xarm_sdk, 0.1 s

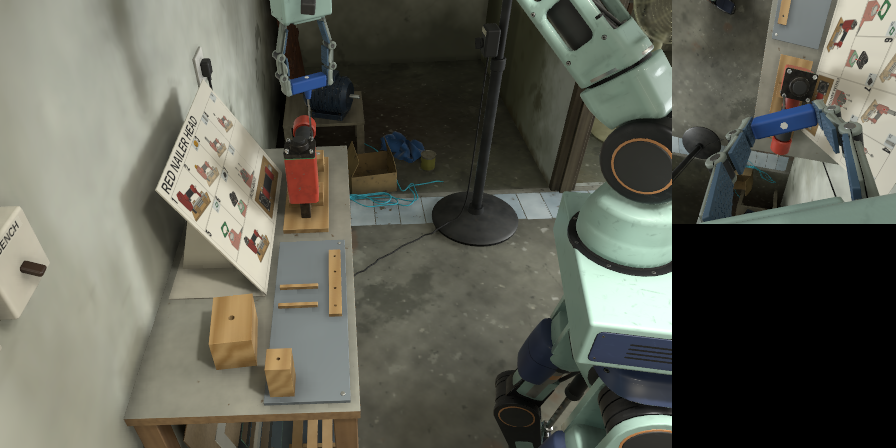R 557 -324 328, 0 0 -100, 78 63 0, 75. Base. Camera 293 633 783, 17 -75 -64, -98 -19 -4
arm.set_servo_cartesian([556.7, -324.1, 328.4, -180.0, 0.3, 129.2])
arm.set_gripper_position(460)
base.move(0.0, 0.0, 0.0)

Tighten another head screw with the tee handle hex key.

arm.set_servo_cartesian([556.7, -324.1, 324.4, -180.0, 0.3, 129.1])
arm.set_gripper_position(401)
base.move(0.0, -0.1, 0.0)
